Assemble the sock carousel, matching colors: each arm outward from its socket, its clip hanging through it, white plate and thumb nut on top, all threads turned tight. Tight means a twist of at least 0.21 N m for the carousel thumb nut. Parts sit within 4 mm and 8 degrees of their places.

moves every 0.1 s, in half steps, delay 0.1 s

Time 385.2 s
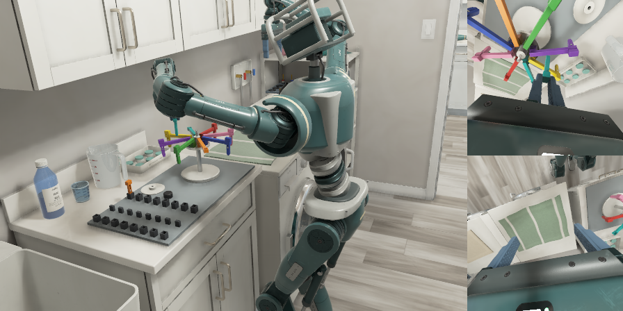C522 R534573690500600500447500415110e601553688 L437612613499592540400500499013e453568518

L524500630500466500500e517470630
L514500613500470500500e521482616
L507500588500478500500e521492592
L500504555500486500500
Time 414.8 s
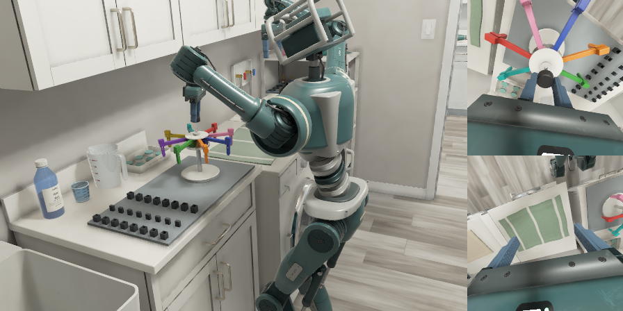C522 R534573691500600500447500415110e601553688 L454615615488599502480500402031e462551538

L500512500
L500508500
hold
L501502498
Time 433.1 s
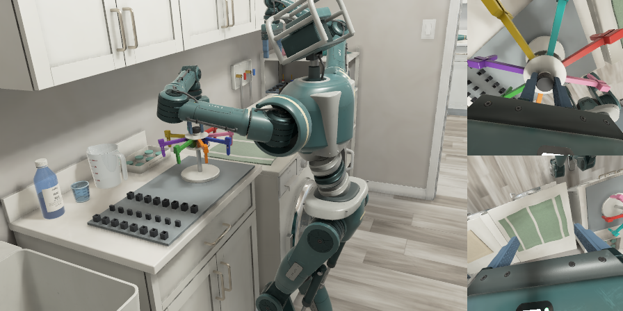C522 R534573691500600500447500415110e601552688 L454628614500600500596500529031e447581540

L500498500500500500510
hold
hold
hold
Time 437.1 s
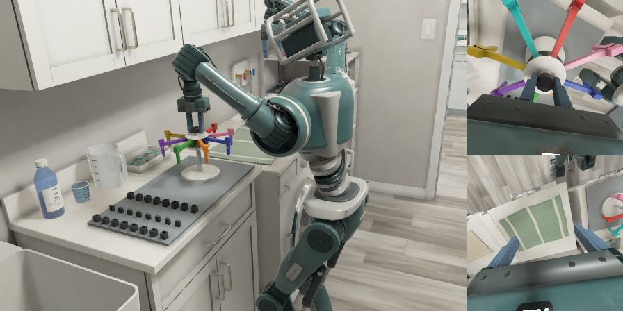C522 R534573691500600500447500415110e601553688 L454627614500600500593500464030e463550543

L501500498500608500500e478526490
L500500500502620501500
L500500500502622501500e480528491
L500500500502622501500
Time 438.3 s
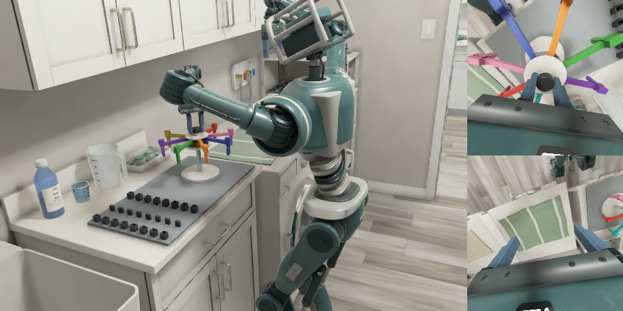C522 R534572690500600500447500415110e601552688 L454627614499600500403499477030e452567539

L502500501501622498500
L502500501501622498500e492520499
L502500501501622498500
L502500501501622498500e493518501
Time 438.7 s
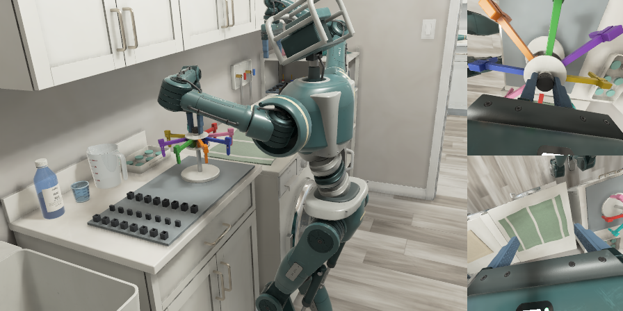C522 R534573690500600500447500415110e601553688 L454628614499600500421500561030e450572539

L502500501500622500500
L502500501500622500500e495516502
L502500501500622500500
L502500501500622500500e495516502
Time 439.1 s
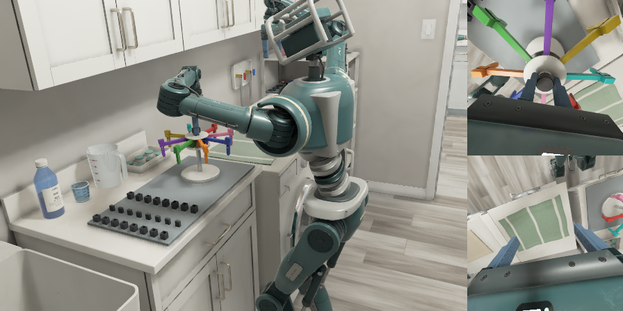C522 R534573690500600500447500415110e601553688 L454628614500600500496500600030e449575539

L500500500500624500500
L500498500500624500500e497514503
L501498498500618500500
L501498498500596500500
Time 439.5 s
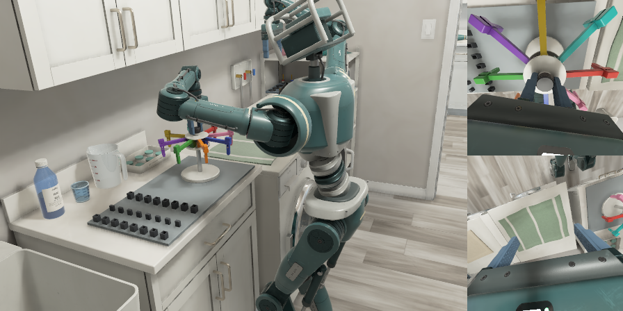C522 R534573691500600500447500415110e601553688 L454628614500600500575500566030e448579539

L501498498500572500500e499502502
L501498498500540500500
hold
hold
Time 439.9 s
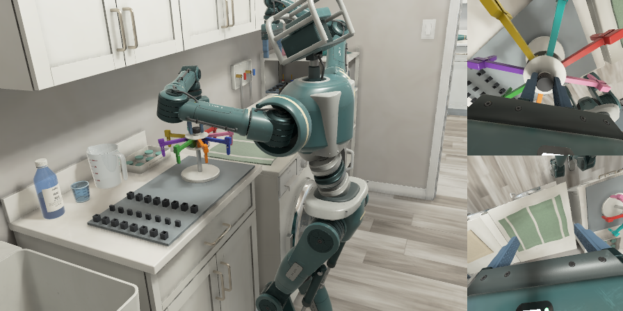C522 R534573691500600500447500415110e601552688 L454628615500600500596500528030e447580540

L501498498500500500511
hold
hold
L500500500
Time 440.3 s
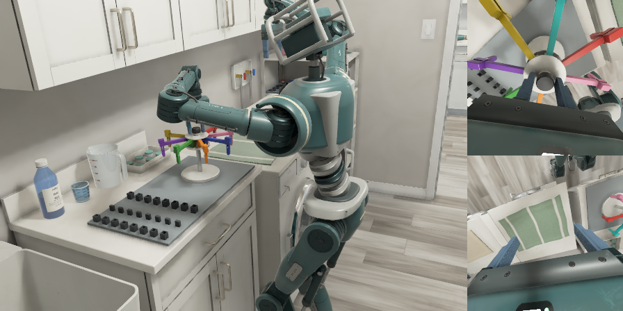C522 R534572690500600500447500415110e601552688 L454627614500600500596500527041e447580540

L499502502500494500500
L499502502500476500500
L500500500500452500500
L500500500500420500500
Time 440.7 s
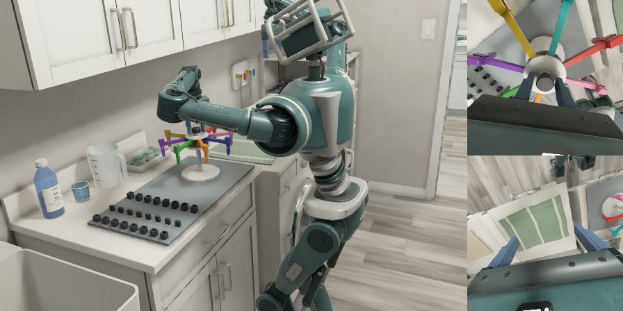C522 R534573690500600500447500415110e601553688 L454628614500600500592500538041e447580540

L500500500500396500500e503486497
L500500500500386500500
L500500500500384500500
L500500500500384500500e505482498
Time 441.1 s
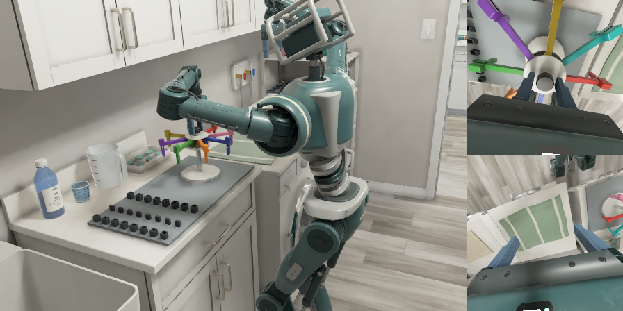C522 R534573690500600500447500415110e601552688 L454628614500600500542500591041e448578539

L500500500498384499500
L500498500500384500500e507480499
L500500500501384498500
L500500500500384500500e507480499
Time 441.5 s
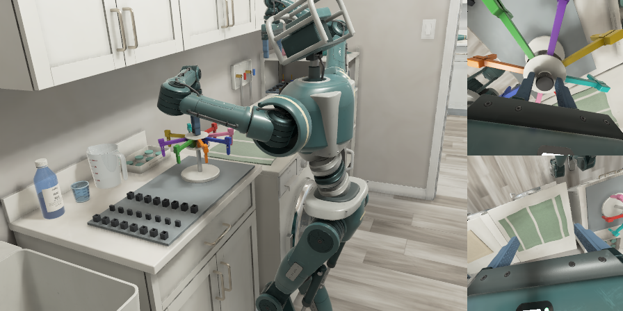C522 R534573691500600500447500415110e601553688 L454628614500600500460500592041e449575539

L500500500500382500500
L502500501500382500500
L500502500501384498500e508480501
L500500500501384498500
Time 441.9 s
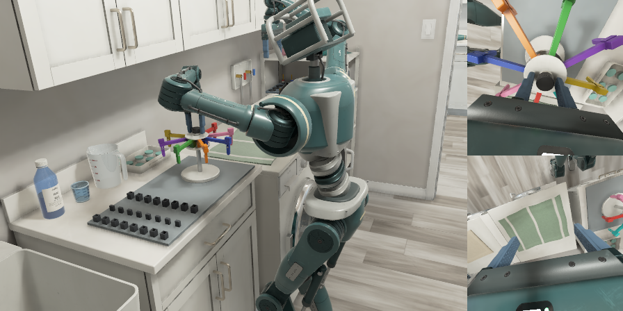C522 R534573690500600500447500415110e601553688 L454628615500600500405500531041e450571539

L500498500498384499500
L501500498498382499500e510478502
L500500500500382500500
L502500501500384500500e513474501
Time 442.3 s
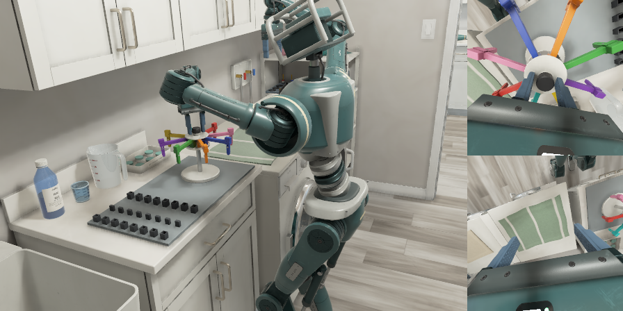C522 R534573691500600500447500415110e601552688 L454628614500600500414500449041e452567539

L502500501500384500500
L500500500500382500500e514474502
L500500500500384500500
L500500500501384498500e516474503
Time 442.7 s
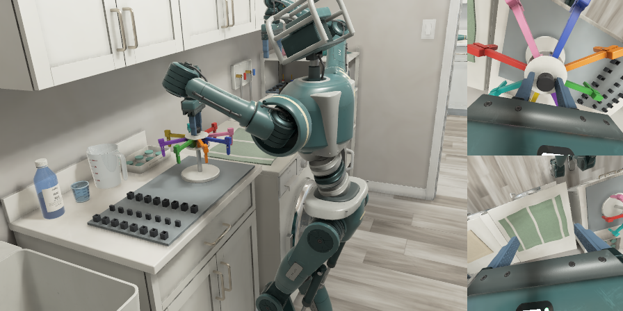C522 R534573691500600500447500415110e601552688 L454628614500600500482500402041e455562540

L500500500500384500500
L500500500500384500500
L500500500500386500500e521472507
L500500500500406500500
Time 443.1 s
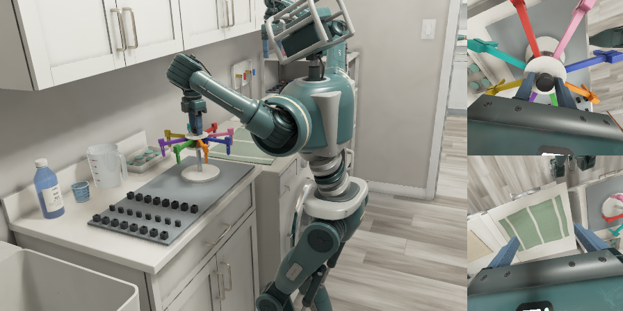C522 R534573691500600500447500415110e601552688 L454628614500600500561500421041e458556541

L500498500500432500460
L500500500500464500500
hold
hold
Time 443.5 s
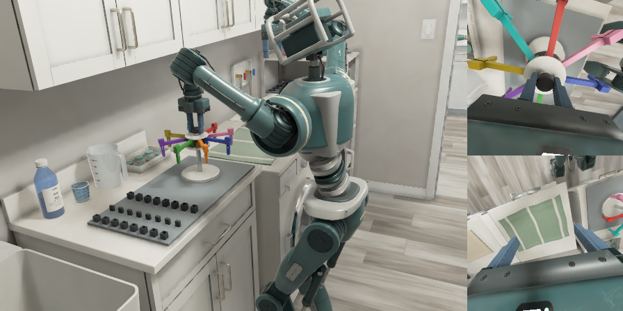C522 R534573690500600500447500415110e601553688 L454627615500600500588500453031e461553542

L501502498500504500500
L501502498500524500500
L500502500500550500500e492510499
L500502500500580500500
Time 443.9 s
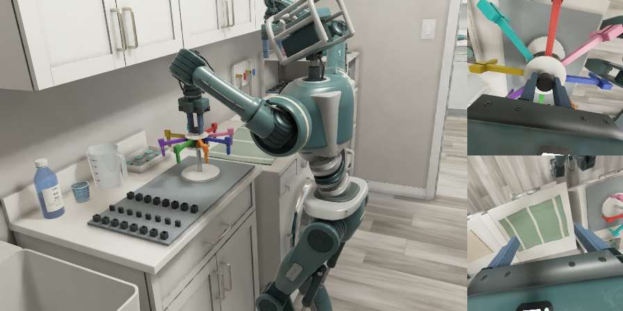C522 R534573691500600500447500415110e601552688 L454627615500600500582500443030e461553542

L500502500500604500500
L500502500500616500500e481528494
L500502500500618500500
L500502500500618500500e485526495
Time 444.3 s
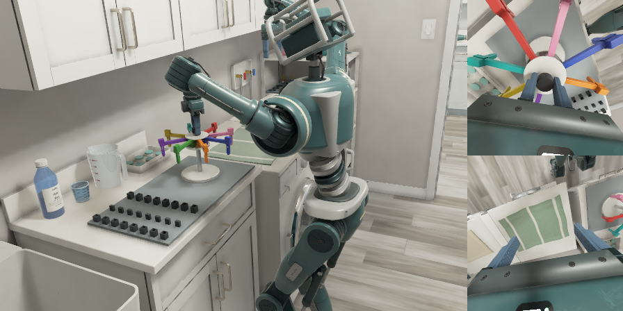C522 R534573690500600500447500415110e601553688 L454628614500600500523500403030e457558540

L499502502500618500500
L499502502500618500500e486524496
L499502502502618501500
L499502502502618501500e486524496
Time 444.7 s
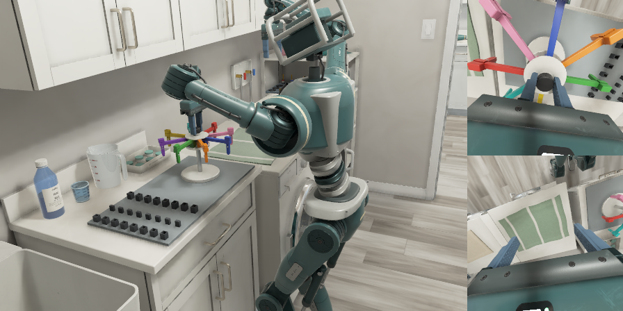C522 R534572690500600500447500415110e601553688 L454628614500600500442500419030e454563540

L499502502502618501500
L499502502502616501500e490520498
L499502502502616501500
L501502503502618501500
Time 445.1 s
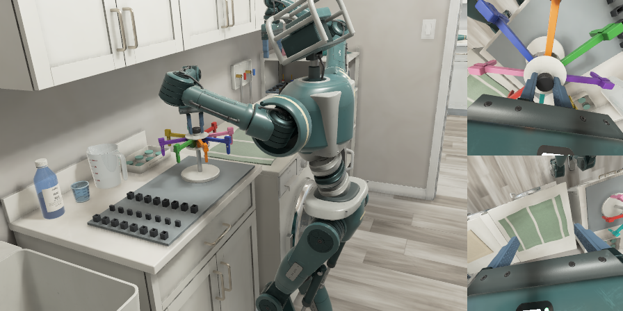C522 R534572690500600500447500415110e601552688 L454628614500600499401500489030e451568539

L501502503502618501500e491520500
L501502503503618499500
L501502503503618499500e494518499
L501502503502618501500
